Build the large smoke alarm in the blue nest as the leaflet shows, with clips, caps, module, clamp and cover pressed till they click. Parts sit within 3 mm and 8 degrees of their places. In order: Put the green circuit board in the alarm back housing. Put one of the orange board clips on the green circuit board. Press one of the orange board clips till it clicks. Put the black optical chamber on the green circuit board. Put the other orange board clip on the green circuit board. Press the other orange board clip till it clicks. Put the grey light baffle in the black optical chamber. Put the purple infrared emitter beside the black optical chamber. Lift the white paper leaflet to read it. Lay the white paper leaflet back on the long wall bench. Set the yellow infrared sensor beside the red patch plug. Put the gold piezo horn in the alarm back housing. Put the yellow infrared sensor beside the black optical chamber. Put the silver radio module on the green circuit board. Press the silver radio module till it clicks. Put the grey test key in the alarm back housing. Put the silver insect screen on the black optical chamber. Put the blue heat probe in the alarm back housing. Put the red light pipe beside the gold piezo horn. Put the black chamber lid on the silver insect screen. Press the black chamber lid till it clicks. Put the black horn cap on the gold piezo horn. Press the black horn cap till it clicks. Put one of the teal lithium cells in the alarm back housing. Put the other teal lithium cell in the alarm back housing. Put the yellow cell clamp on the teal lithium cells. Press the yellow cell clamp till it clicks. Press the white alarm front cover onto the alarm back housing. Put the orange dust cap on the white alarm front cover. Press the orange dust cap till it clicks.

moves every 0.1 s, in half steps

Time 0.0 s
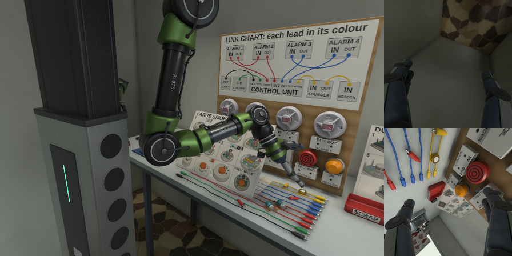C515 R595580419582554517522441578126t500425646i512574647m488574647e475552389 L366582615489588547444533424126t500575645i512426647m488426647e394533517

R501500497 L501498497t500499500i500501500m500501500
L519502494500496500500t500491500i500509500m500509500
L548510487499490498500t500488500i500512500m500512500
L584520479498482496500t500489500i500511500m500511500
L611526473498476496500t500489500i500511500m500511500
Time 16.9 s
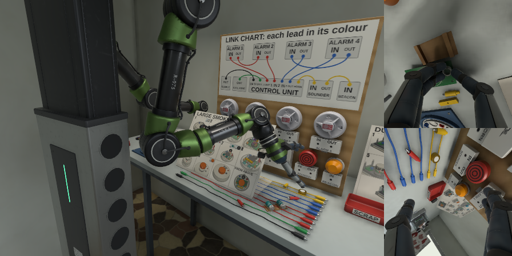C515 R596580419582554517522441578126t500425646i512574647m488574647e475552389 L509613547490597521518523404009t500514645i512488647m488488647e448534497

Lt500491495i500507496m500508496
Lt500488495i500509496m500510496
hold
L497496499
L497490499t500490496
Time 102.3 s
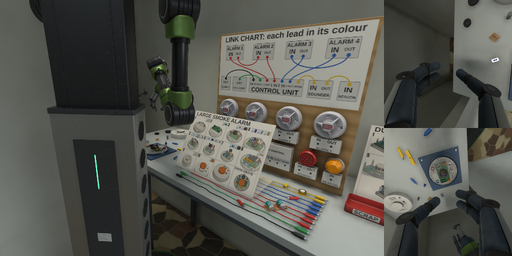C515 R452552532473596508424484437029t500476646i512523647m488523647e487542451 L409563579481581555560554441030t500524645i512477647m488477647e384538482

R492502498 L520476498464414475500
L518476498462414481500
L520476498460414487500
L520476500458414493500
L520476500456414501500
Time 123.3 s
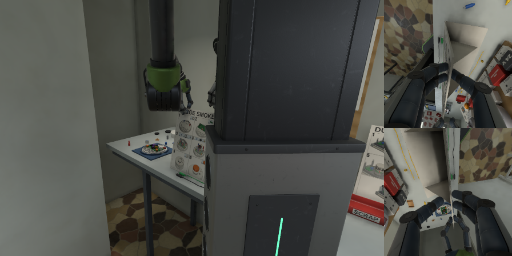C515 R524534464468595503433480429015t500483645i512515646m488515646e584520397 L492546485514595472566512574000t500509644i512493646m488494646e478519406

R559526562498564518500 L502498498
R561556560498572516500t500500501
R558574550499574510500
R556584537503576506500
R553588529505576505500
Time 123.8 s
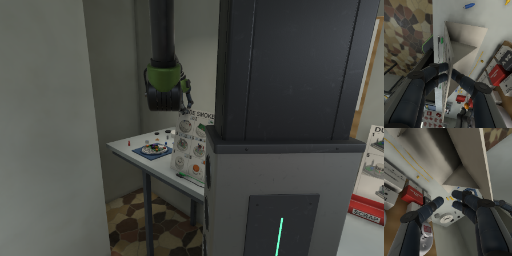C515 R537545477464591520409471472015t500483646i512515646m488515646e588521395 L492546486514595472566512574000t500509644i512493646m488494646e478519406

R551592526506572501500 Li500511495m500509496
R547594528502568498500
R538594537499562494500
R529592546493556489500
R522592551488548484500
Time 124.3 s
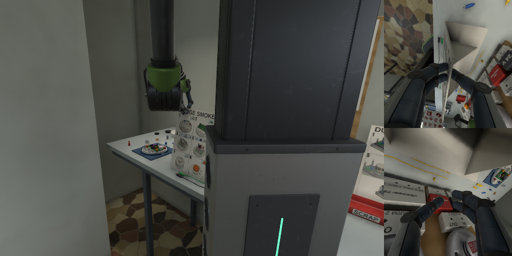C515 R546566485481592535406473520015t500483646i512515646m488515646e587521397 L492546485514595473566512574000t500509644i512493646m488494646e478519406

R516588552486544482500
R510580546484536482500
R506566535486528484500
R505542521489518491500
hold
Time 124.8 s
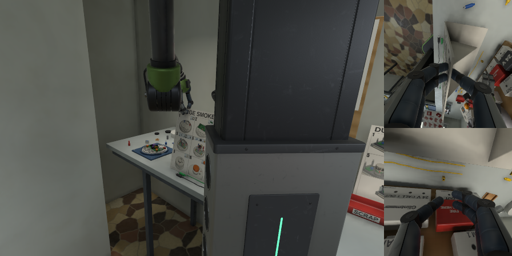C515 R549583495501596528412488546015t500483646i512516646m488515646e577517414 L492547486514595472566512574000t500509644i512493646m488494646e478519406

hold
hold
hold
R500518502500500498500
R499540506499500496500
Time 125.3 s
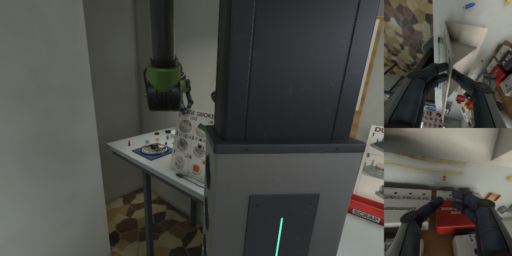C515 R549585495502596527413489547015t500483646i512516646m488515646e576517415 L492546485514595473566512574000t500509644i512493646m488494646e478519406

R499558508499500496500
R501564506500500496500
R502564502500500498500
R502560498
R500552498
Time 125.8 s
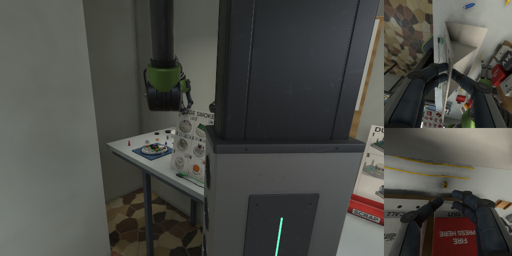C515 R549599497505596526412491547015t500483646i512515646m488515646e573515420 L492547486514595472566512574000t500509644i512493646m488494646e478519406

R500544496
R500528498
hold
hold
hold
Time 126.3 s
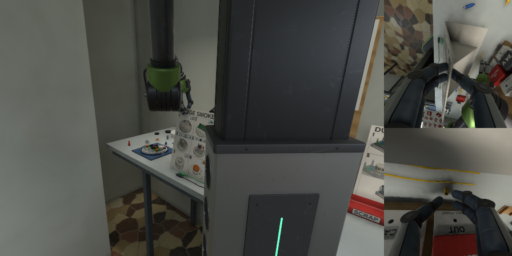C515 R549605497505596526412491547015t500483646i512515646m488515646e572514422 L492547486514595472566512574000t500509644i512493646m488494646e478519406

R502510498500502500500
R502524498500504500500
R502534500
R502534500500504502500
R502532498
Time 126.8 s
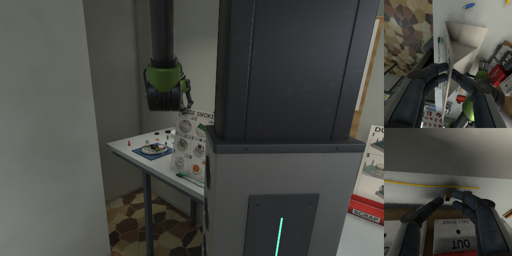C515 R549611497505596526413491549015t500483646i512515646m488515646e570512426 L492547486514595472566512574000t500509644i512493646m488494646e478519406

R500526498
R500516496
hold
hold
hold
R500504498t500505500i500495500m500496500
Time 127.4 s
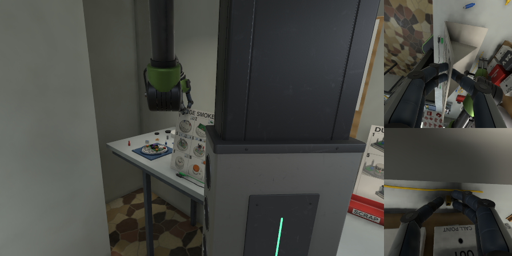C515 R549613497505596526414491550014t500484646i512515646m488515646e568511429 L492546485514595473566512574000t500509644i512493646m488494646e478519406

hold
Rt500505500m500496500
Rt500505500i500495500m500495500
R502504496t500505500m500495500
Rt500503500i500496500m500498500
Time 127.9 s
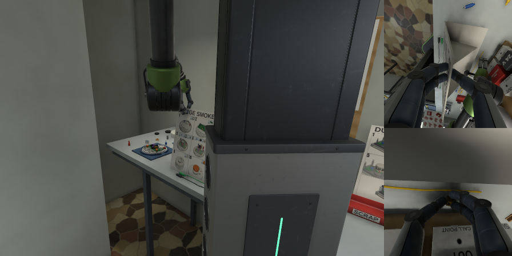C515 R549613497504596526414491550004t500490646i512510646m488511647e568510429 L492547485514595472566512574000t500509644i512493646m488494646e478519406

Rt500499500i500495500m500501500
hold
R505500495i500495500
R505494495t500502499i500499499m500497499
R505484495t500505498i500498498m500496498
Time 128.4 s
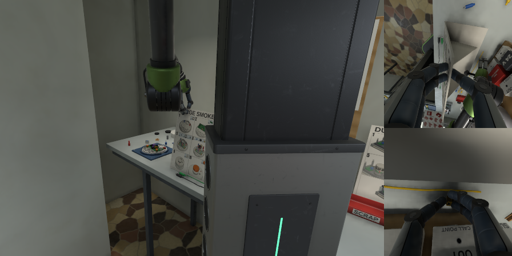C515 R549613497504597526414491550003t500489646i512507647m488512647e568511428 L492547485514595472566512574000t500509644i512493646m488494646e478519406

R502472496i500499499
R502460496
R502456496
R500466498m500496499
hold
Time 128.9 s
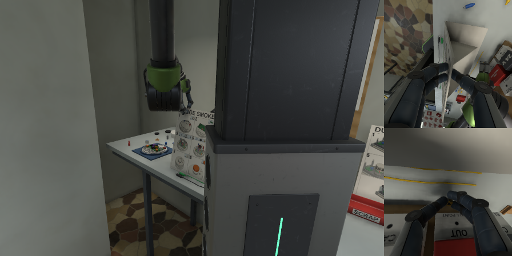C515 R549606497505596526414491550000t500491645i512507646m488511646e571513423 L492546485514595473566512574000t500509644i512493646m488494646e478519406

hold
hold
Lm500508497
hold
R500486498
R502466498
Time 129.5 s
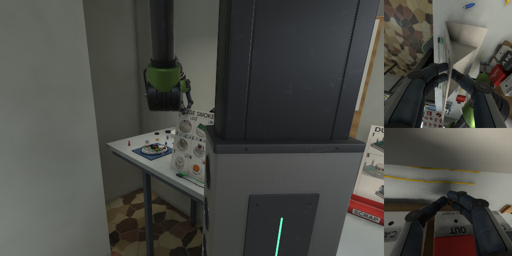C515 R549605497505596526414491550000t500491645i512506646m488511647e572514423 L492546486514595472566512574000t500509644i512493646m488494646e478519406

R502446498
R502434496
R503428494
R505424489
R513428477506496501500
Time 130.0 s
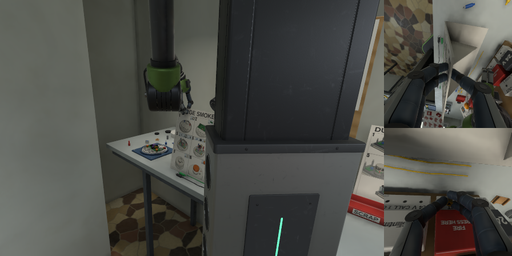C515 R550591496504596526414491550000t500491645i512506646m488511647e575516418 L492546485514595472566512574000t500509644i512493646m488494646e478519406

R521432460511492505500
R531440441517488508500
R541446427519486508500
R551454414517486506500
R560462403516488504500
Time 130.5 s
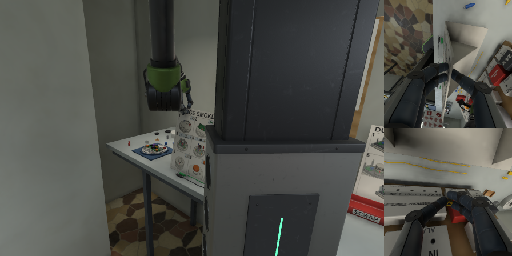C515 R556578484497593536411481541000t500491645i512506646m488511647e587521397 L492546485515595472566512575000t500509644i512493646m488494646e478519406

R569470396510492501500
R578478393504496497500
R587488398495500493500
R596500405485506488500
R602510412481506488500
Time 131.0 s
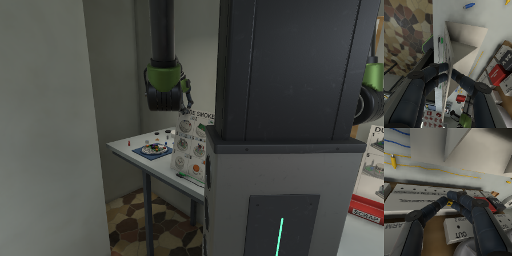C515 R574573463498593537409483538000t500491645i512506646m488511647e600518373 L492546485514595472566512575000t500509644i512493646m488494646e478518406

R602518412483500488500t500502500
R589522398489490491500
R571520378493480493500
R555520364495476493500
R545526364497476496500
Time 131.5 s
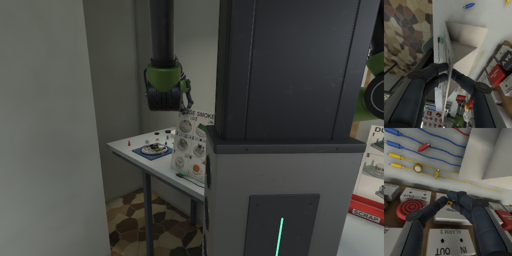C515 R593578439502596529405492532000t500491646i512506646m488511647e607509350 L492546486514595472566512574000t500509644i512493646m488494646e478518406

R539534380497478496500
R532538401496480498500
R525532431496484498500
R513520461
hold
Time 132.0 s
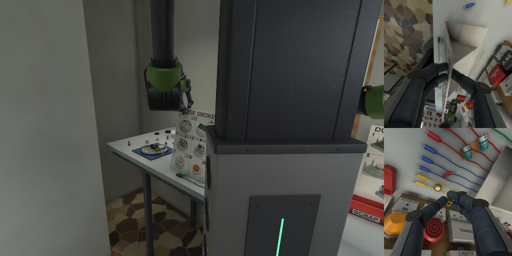C515 R600585419500596527402495519000t500491646i512506646m488511647e618498337 L492546485514595472566512574000t500509644i512493646m488494646e478518406

hold
hold
R500498498
hold
L505500505500502500500
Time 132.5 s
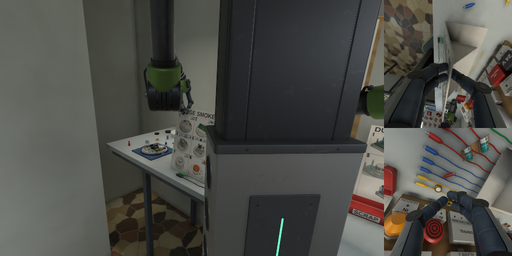C515 R600585419500596526402495518000t500491646i512506646m488511647e618497337 L492546485514595472566512574000t500509644i512493646m488494646e478518406

R500500498 L516502514498502504500
L527504526493504505500
L538506535493504507500
L543508542491504507500
L547510544491504509500
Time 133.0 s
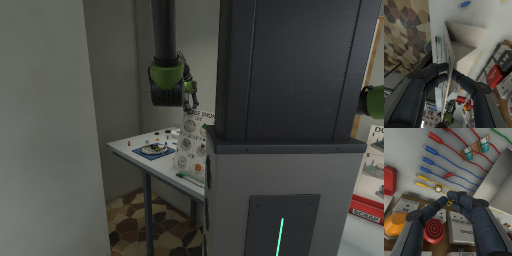C515 R600585419500596526402495518000t500491646i512506646m488511647e618497337 L499548492509594467567519572000t500509644i512493646m488494646e480516414

L545512544491504509500
L543516542489502511500
L540520539488500513500
L536520537488500513500
L531520530491500511500
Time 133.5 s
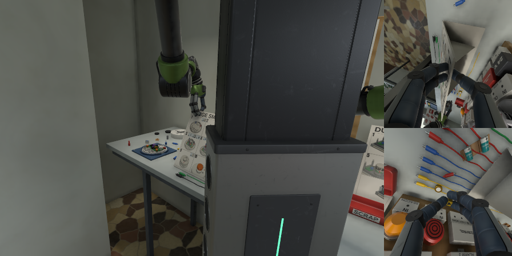C515 R600585419500596526402495518000t500491646i512506646m488511647e618497337 L508553502500591458566532568000t500509644i512493646m488494646e485511427

L523516523493500507500
L516510514495500505500
hold
L502500500
hold
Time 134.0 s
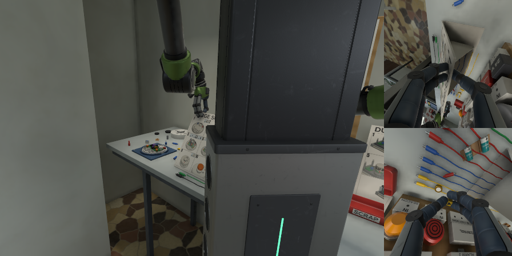C515 R600585419500596526402495518000t500491646i512506646m488511647e618497337 L511554504497589455564536567000t500509644i512493646m488494646e487508433

hold
hold
hold
L498500500
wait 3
Lt500494497i500506497m500504498
Lt500501500i500501500m500501500
Lt500502500i500499500m500499500
Lt500503500i500497500m500497500
Lt500503500i500496500m500496500
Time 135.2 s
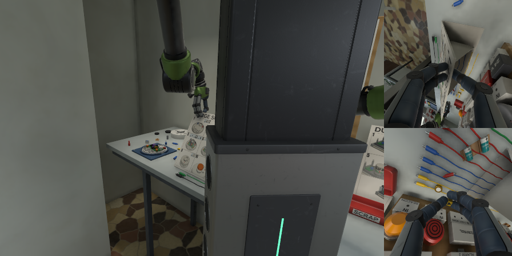C515 R600585419500596526402495518000t500491646i512506646m488511647e618497337 L510555505497589455565536567002t500511645i512492646m488492647e487507433

L498500498t500507500i500491500m500490500
hold
hold
Lm500497500
Lt500501501
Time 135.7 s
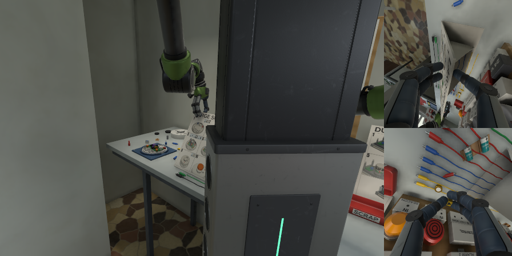C515 R600585419500596526402495518000t500491646i512506646m488511647e618497336 L510555505497589455565536567018t500518645i512483646m488483646e487507433

L500494500
L504488502
L507478507
L511464509
L511450509
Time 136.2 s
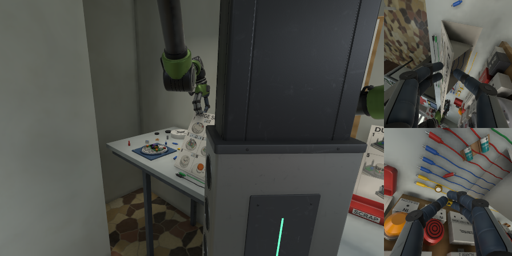C515 R600585419500596526402495518000t500491646i512506646m488511647e618497336 L512551506497589455565536567019t500519646i512483646m488482646e488506434

L509436509
L505442505
L502464500
hold
hold
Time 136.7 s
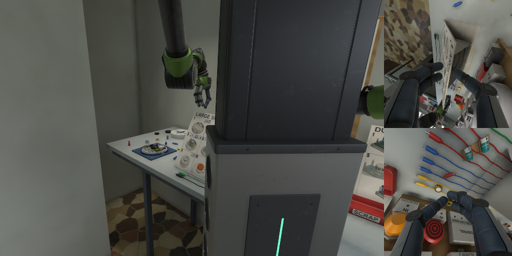C515 R600585419500596526402495518000t500491646i512506646m488511647e618497336 L513542507497589455565536567019t500519646i512483646m488482646e489505437

hold
hold
L497470492504508499500t500508500i500491500m500492500
L494444481512518499500t500511500i500488500m500489500
L490440465522534499500
L487454446532552498500i500494500m500494500
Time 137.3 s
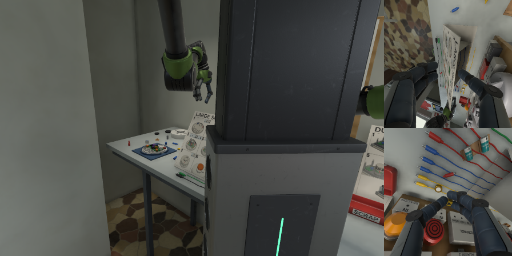C515 R600585419500596526402495518000t500491646i512506646m488511647e618497336 L512534504492593464573530561039t500529646i512472646m488473647e489506435

L481468429541566493500
L476474420546576490500
L472478418546580484500
L472480420545580477500
L473484426542576473500
